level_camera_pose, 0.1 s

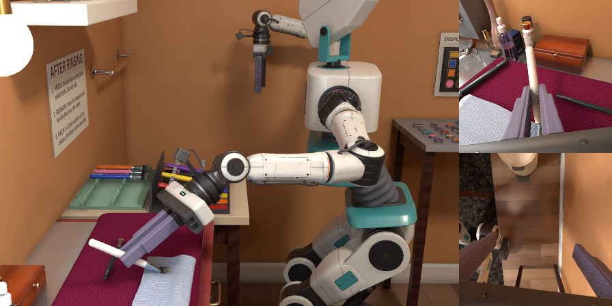R 122 366 2138, 0 100 0, 17 0 99, 128. L -184 472 922, -73 53 -42, -50 0 87, 13. Base. Camera 580, 0 28 96, 100 -1 0
R530592784500600500517500599128 L454618481427553458450500587013 B500500500

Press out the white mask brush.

L454618481427553458450500587000
